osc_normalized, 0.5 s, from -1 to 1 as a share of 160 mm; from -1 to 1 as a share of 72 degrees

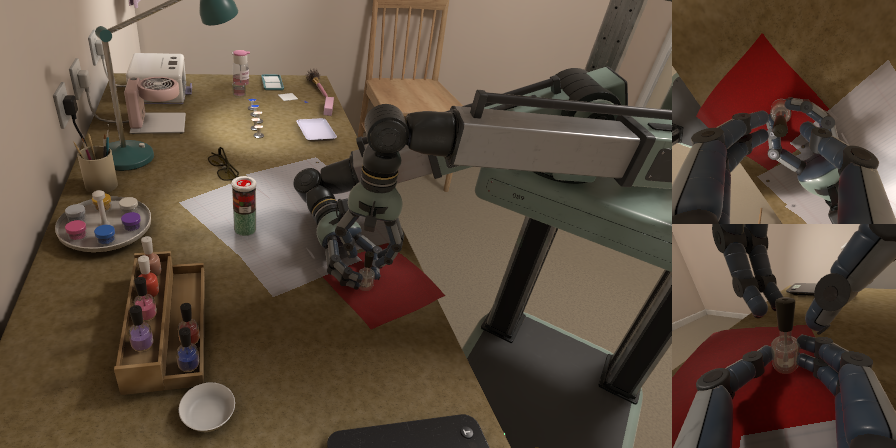R 441 -378 22, 46 86 -23, 89 -46 3, 23, tips 0 -19 145, 12 22 146, -12 21 146. L 446 -378 78, -1 0 -100, 35 -94 0, 34, tips 0 26 146, 12 -25 147, -12 -25 147. Camera 1099 -67 656, -70 -41 -58, -55 83 8

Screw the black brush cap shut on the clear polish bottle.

[0.000, 0.000, 0.000, 0.000, 0.000, 0.000, 0.86, 0.000, 0.000, 0.000, 0.000, 0.000, 0.000, 0.000, 0.000, 0.000, 0.005, 0.007, -0.006, 0.000, 0.000, 0.000, 0.67, 0.000, -0.052, -0.002, 0.000, 0.043, 0.000, 0.000, 0.048, 0.001]
